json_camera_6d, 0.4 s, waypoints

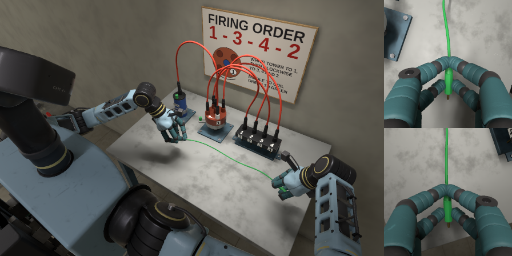R 279 180 763, -23 35 91, 78 -49 38, 0, tips 19 -7 131, 19 3 131, -19 11 131, -19 -11 131. L -45 37 930, 52 67 53, -29 72 -63, 0, tips 19 6 130, 19 -3 131, -19 -10 131, -19 11 131. Base. Camera 799, -7 -69 -72
{"right": {"position": [0.279, 0.180, 0.763], "rotation": [-0.576, -0.801, 0.161, 0.785, -0.488, 0.383], "gripper": 0.000, "thumb": [0.019, -0.007, 0.131], "index": [0.019, 0.003, 0.131], "middle": [-0.019, 0.011, 0.131], "ring": [-0.019, -0.011, 0.131]}, "left": {"position": [-0.045, 0.037, 0.930], "rotation": [0.804, -0.176, -0.569, -0.291, 0.717, -0.633], "gripper": 0.000, "thumb": [0.019, 0.006, 0.130], "index": [0.019, -0.003, 0.131], "middle": [-0.019, -0.010, 0.131], "ring": [-0.019, 0.011, 0.131]}, "base": [0.000, 0.000, 0.000]}

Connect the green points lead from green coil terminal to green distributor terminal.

{"right": {"position": [0.207, 0.105, 0.779], "rotation": [-0.279, -0.933, -0.228, 0.912, -0.331, 0.241], "gripper": 0.000, "thumb": [0.019, 0.017, 0.116], "index": [0.019, -0.030, 0.106], "middle": [-0.019, -0.022, 0.109], "ring": [-0.019, 0.022, 0.109]}, "left": {"position": [-0.052, -0.003, 0.920], "rotation": [0.581, -0.484, -0.655, -0.154, 0.725, -0.672], "gripper": 0.000, "thumb": [0.019, -0.015, 0.117], "index": [0.019, 0.030, 0.106], "middle": [-0.019, 0.023, 0.109], "ring": [-0.019, -0.022, 0.109]}, "base": [0.000, 0.000, 0.000]}
